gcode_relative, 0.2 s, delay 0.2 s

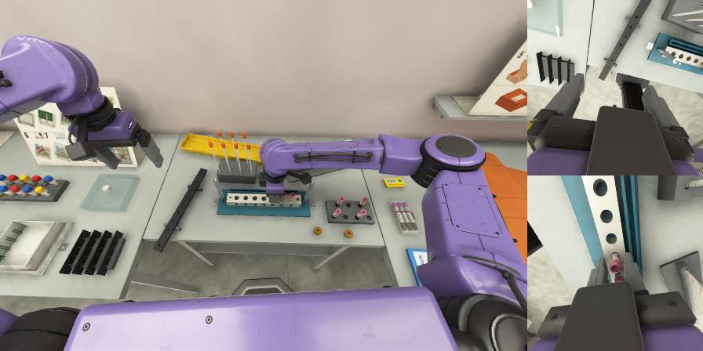R 429 -51 68, 0 0 -100, 100 -8 0, 28. L 415 284 290, 0 0 -100, 0 -100 0, 94. Base. Head -3 56. Camera 121 -3 646, 56 -3 -83, -5 -100 0

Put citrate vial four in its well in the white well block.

T1 G91 G1 X-5.4 Y-5.7 Z20.4
